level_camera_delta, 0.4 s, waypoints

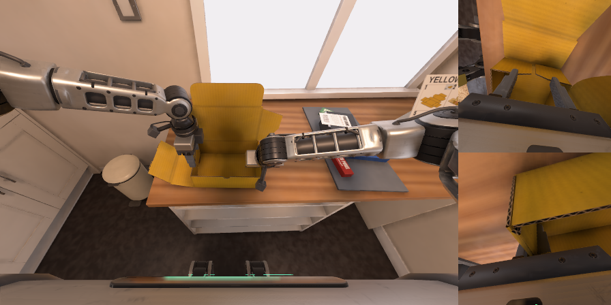R 108 476 320, 0 91 42, -100 0 1, 10. L -121 420 318, 1 100 1, 1 -1 100, 64. Base. Head 0 52. Camera 1307, 0 79 62, 100 0 0

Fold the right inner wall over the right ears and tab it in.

R502504500500500500497 L499507499500500501501 E502499
